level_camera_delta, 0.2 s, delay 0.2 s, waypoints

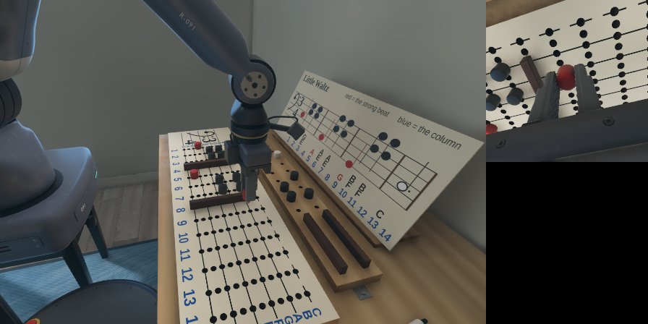R 15 316 423, 0 100 0, 27 0 -96, 20. Base. Camera 383, 1 50 86, 100 -1 0

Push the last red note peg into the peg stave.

R410505487500500501480 B500500500
